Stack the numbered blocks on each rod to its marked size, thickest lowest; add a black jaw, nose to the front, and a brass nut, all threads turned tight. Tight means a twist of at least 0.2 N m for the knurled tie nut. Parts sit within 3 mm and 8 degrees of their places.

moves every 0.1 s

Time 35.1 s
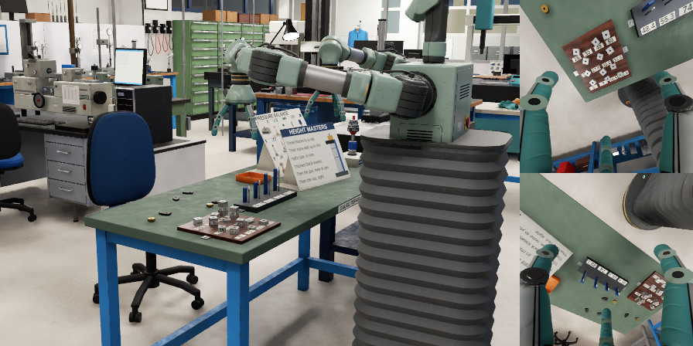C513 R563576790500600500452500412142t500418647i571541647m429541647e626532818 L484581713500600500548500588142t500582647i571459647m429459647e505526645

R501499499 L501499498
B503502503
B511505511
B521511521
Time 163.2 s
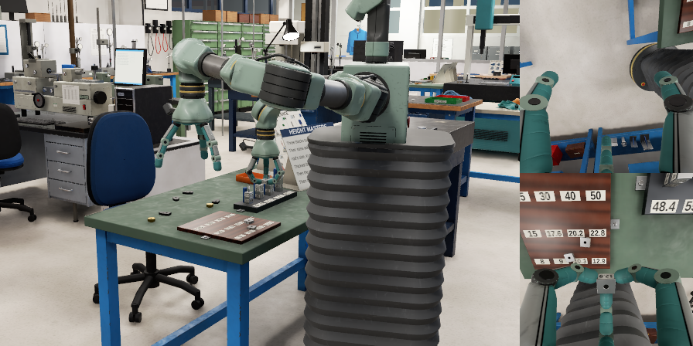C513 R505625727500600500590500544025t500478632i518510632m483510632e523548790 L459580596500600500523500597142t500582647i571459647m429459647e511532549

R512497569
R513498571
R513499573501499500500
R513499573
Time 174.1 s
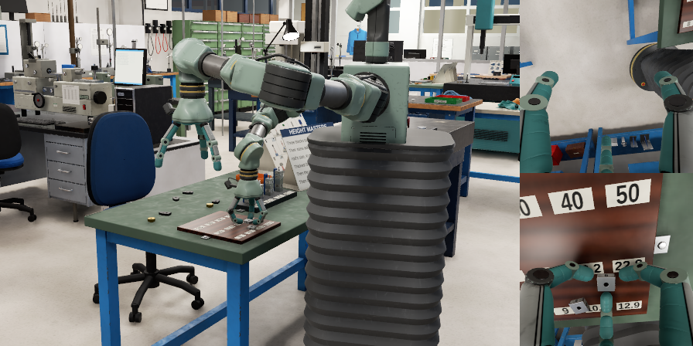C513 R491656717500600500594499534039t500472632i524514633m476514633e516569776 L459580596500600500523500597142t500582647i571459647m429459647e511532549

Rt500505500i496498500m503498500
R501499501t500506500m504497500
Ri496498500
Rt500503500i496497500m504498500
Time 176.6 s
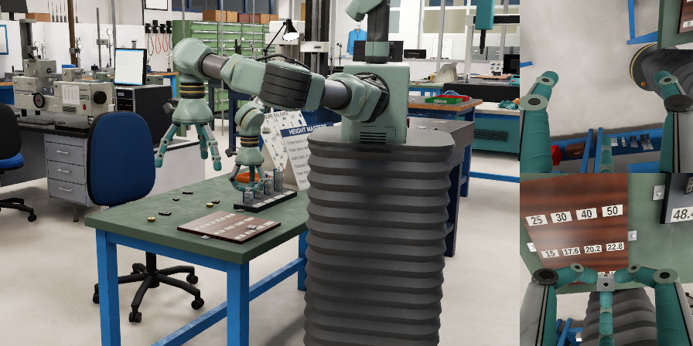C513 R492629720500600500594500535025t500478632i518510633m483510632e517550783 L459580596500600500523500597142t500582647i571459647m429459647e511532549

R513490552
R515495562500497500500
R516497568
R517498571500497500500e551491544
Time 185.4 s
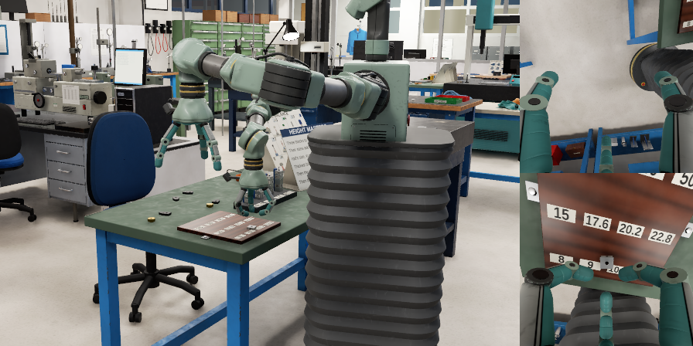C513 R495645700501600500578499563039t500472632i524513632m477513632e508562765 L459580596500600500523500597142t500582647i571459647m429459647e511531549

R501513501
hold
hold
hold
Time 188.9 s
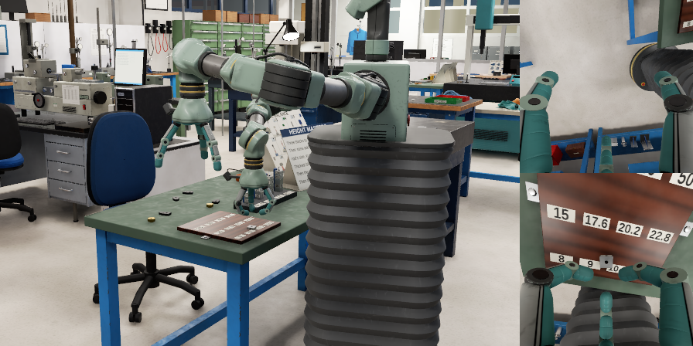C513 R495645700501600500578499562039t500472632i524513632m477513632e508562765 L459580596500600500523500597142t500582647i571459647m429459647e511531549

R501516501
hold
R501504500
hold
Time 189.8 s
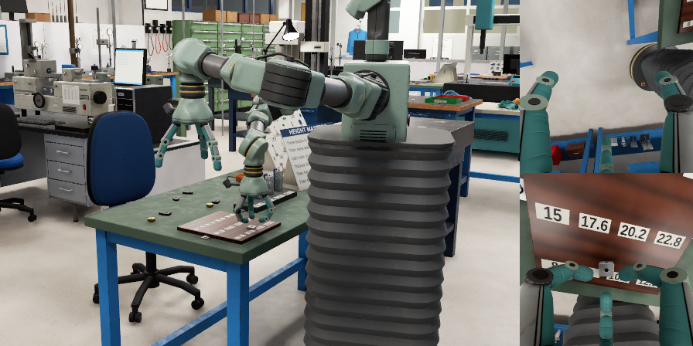C513 R494650700500600500578500562039t500472632i524513632m477513632e508566764 L459580596500600500523500597142t500582647i571459647m429459647e511531549

R496515503
R499515501
R500512501
hold
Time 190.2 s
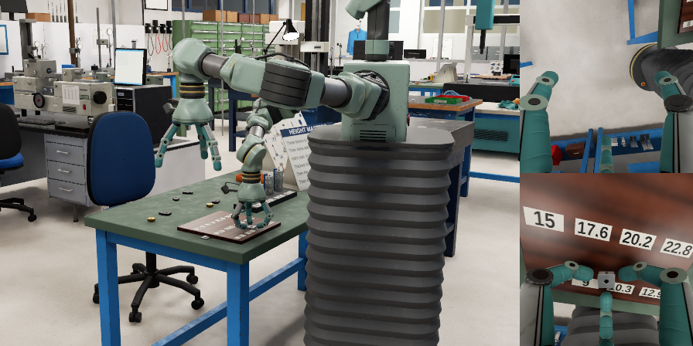C513 R493655701500600500578500562039t500472632i524513632m477513632e509569763 L459580596500600500523500597142t500582647i571459647m429459647e511531549

R501503501
hold
Rt500505500i496498500m503499500
Rt500506500m504498500
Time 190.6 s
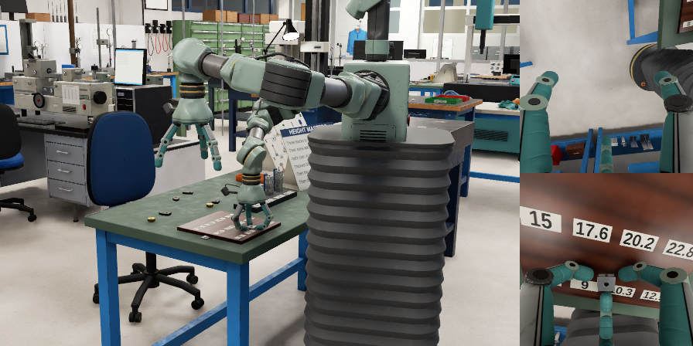C513 R493656701500600500578500562037t500473632i523513632m477513632e509569763 L459580596500600500523500597142t500582647i571459647m429459647e511531549

Ri496498500
Rt500503500i496498500m504498500
Rt500502500i496498500m504498500
Rt500503500i496498500
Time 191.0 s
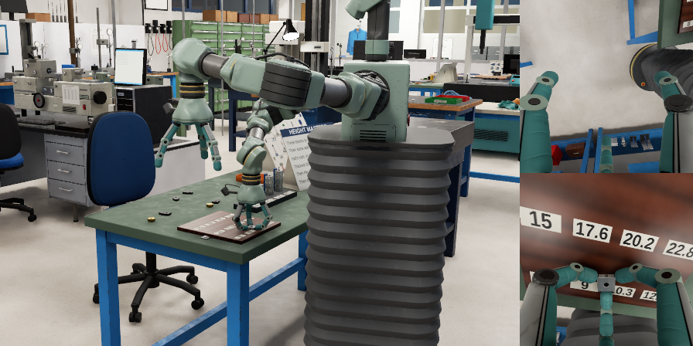C513 R493656701500600500578500562028t500478632i519511632m481511632e509569763 L459580596500600500523500597142t500582647i571459647m429459647e511531549

Rt500499500i499500500m501500500
Rt500501499i497498498m503498498
hold
Rt500503499i496498498
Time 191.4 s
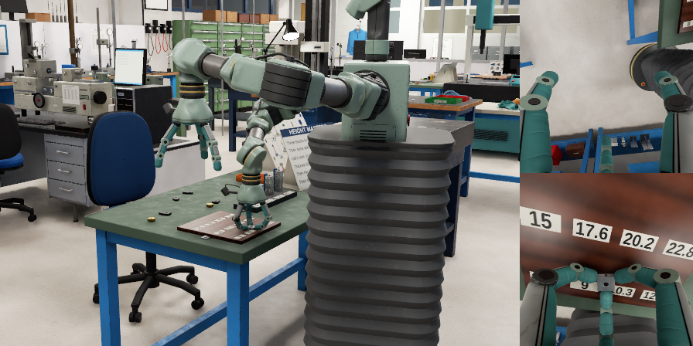C513 R493656701500600500578500562026t500478632i518510632m483510632e509569763 L459580596500600500523500597142t500582647i571459647m429459647e511531549

hold
Ri497498499
Rt500502499
hold
hold
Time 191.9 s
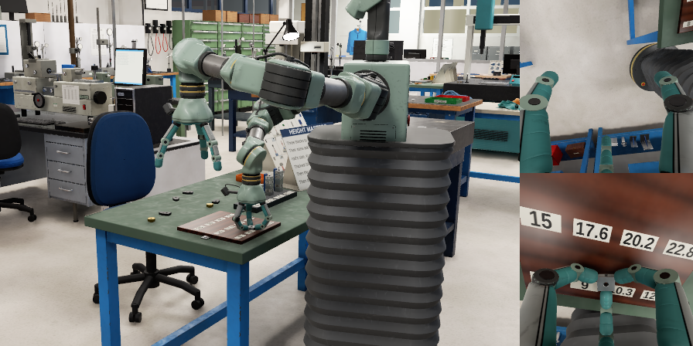C513 R493656701500600500578500562025t500478632i517510632m483510632e509570763 L459580596500600500523500597142t500582647i571459647m429459647e511531549

R501496500
R501492500
R501485500
R501479502
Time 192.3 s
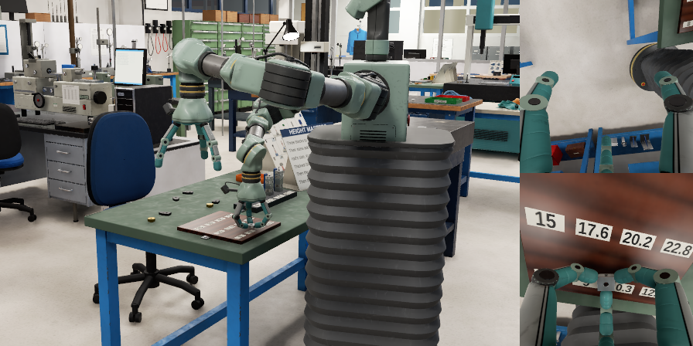C513 R493654700500600500578500562025t500478632i518511633m483510632e509568763 L459580596500600500523500597142t500582647i571459647m429459647e511531549

R501473506
R501471512500501500500
R501474525500502500500i497497498m502499499
R500478539500504500500
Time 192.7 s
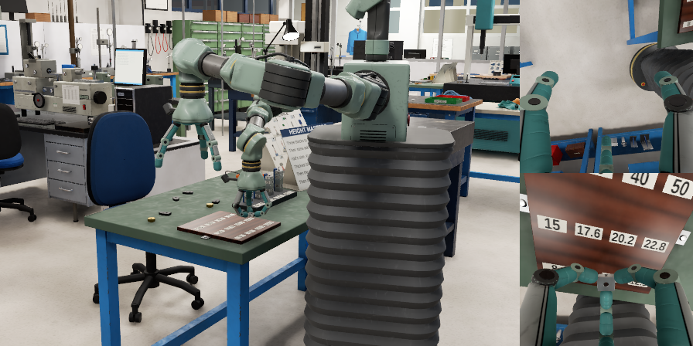C513 R493646705500600500579500561025t500478632i518510633m483510632e509562768 L459580596500600500523500597142t500582647i571459647m429459647e511531549

R499482553500504500500
R498484563500505500500
R499486568500505500500
R499486570500506500500
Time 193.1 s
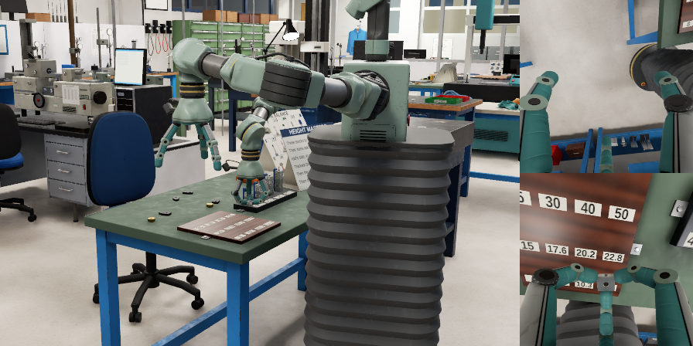C513 R492641725500600500582500557025t500478632i518510632m483510632e517557783 L459580596500600500523500597142t500582647i571459647m429459647e511531549

R499486570500506500500
R498486571500506500500
R498486571500506500500
R499487569500505500500
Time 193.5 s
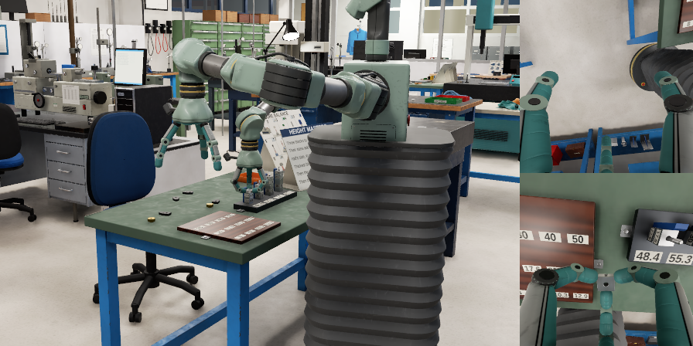C513 R491637747500600500586500551025t500478632i518510632m483510632e530552797 L459580596500600500523500597142t500582647i571459647m429459647e511531549

R499487564500505500500
R499489558500505500500
R499492549501504500500
R500497540501503500500
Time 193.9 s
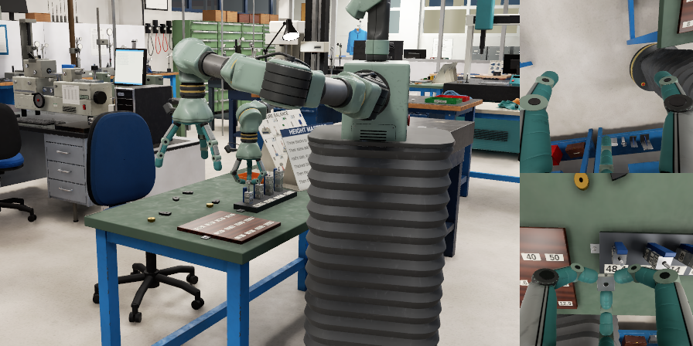C513 R491634765500600500588500547025t500478632i518510632m483510632e541548805 L459580596500600500523500597142t500582647i571459647m429459647e511531549

R501502528
R501506517
R501506508500501500500
hold
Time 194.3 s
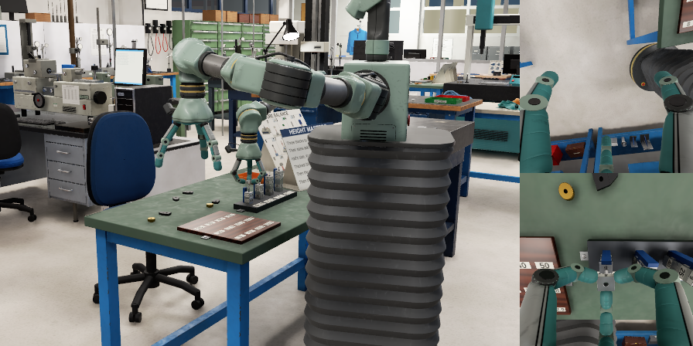C513 R491636771500600500589500545025t500478632i518510632m483510632e544549807 L459580596500600500523500597142t500582647i571459647m429459647e511531549

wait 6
R501499499
hold
hold
R501499500
hold
hold
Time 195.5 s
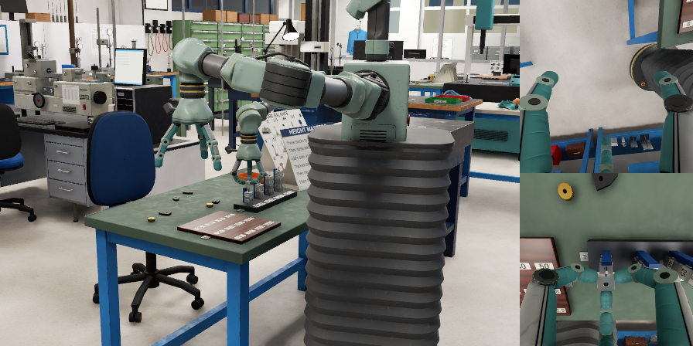C513 R491636771500600500589500545025t500478632i518510632m483510632e544549807 L459580596500600500523500597142t500582647i571459647m429459647e511531549

R501500501500502500500i498497498m501498500
R501500501500503500500
R501501501500505499500
R501501501500505499500
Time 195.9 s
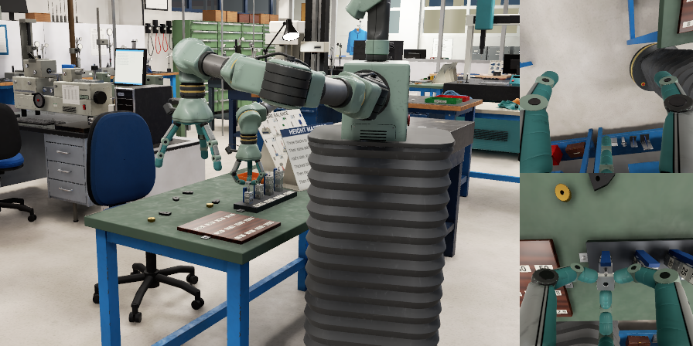C513 R491637771501600500591499542026t500478632i518510632m482509633e544549807 L459580596500600500523500597142t500582647i571459647m429459647e511531549

R501502501500505499500
R501502501500505500500
R501503500
R501503500
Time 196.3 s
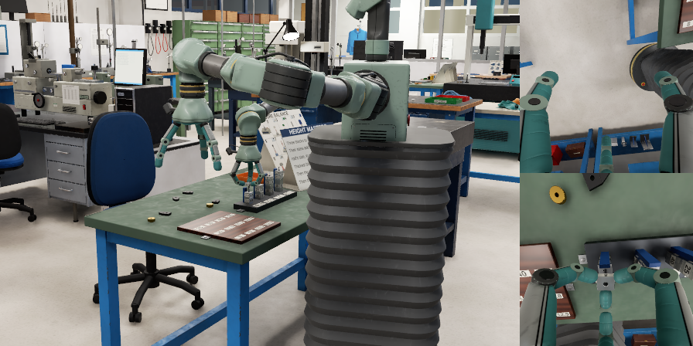C513 R490637771501600500593499538026t500478632i518510632m482509633e544550807 L459580596500600500523500597142t500582647i571459647m429459647e511531549

R501504500
R501505500
hold
hold
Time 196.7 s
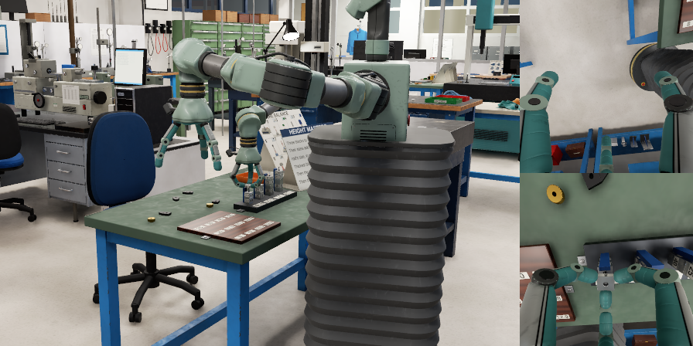C513 R490639771501600500593499537026t500478632i518510632m482509633e544551807 L459580596500600500523500597142t500582647i571459647m429459647e511531549

hold
hold
R502503500
R502507500
R501510500i498497499m503499499
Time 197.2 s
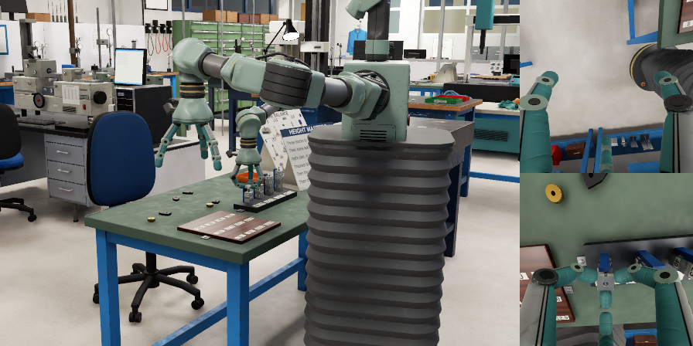C513 R491640771501600500593499537026t500478632i518510632m482509633e544552807 L459580596500600500523500597142t500582647i571459647m429459647e511531549

R501510500
R501508500
R501506501t500502499i498498499m501499499
R501504501t500501500i499499500m500499500
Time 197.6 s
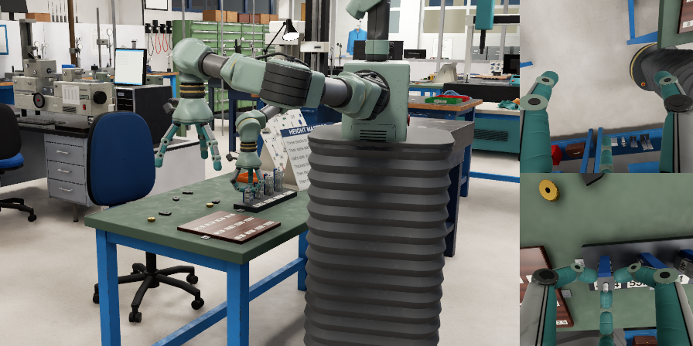C513 R491644771501600500593499537025t500478632i518509633m483510633e543554806 L459580596500600500523500597142t500582647i571459647m429459647e511531549

Rt500499500i500501500m499500500
R501500500t500498500i502501500m498501500
Rt500496500i503502500m497502500
Rt500495500i504502500m496502500
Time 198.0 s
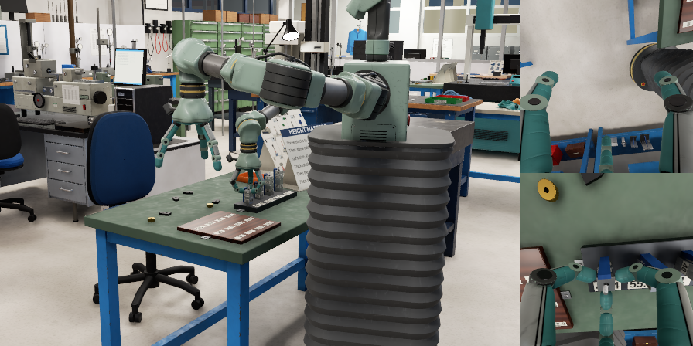C513 R491644771501600500593499537031t500475632i520511633m480511633e543554806 L459580596500600500523500597142t500582647i571459647m429459647e511531549

Ri504503500m495503500
hold
hold
hold
R501497500t500498500i503501500m498502500
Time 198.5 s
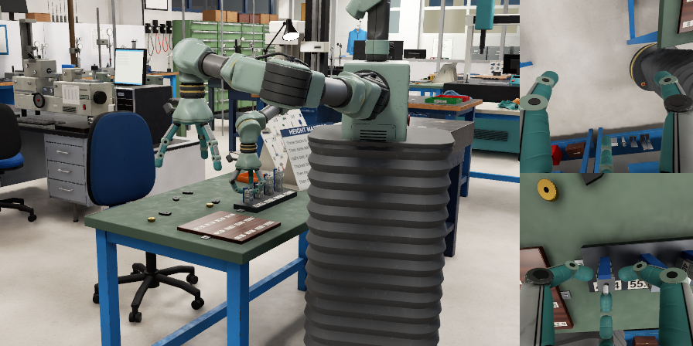C513 R491644771501600500593499537039t500472632i524514633m476513633e543554806 L459580596500600500523500597142t500582647i571459647m429459647e511531549

R501492501e497493499
R501484501i502501500
R500475502
R497470503500501501500
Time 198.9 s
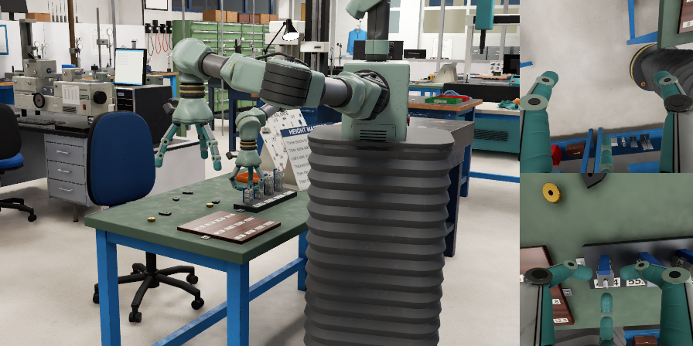C513 R490641771501600500593499537043t500470632i526515633m474515633e543551806 L459580596500600500523500597142t500582647i571459647m429459647e511531549

R490471508
R482477513500502501500
R473487520500503500500
R464495526500504500500
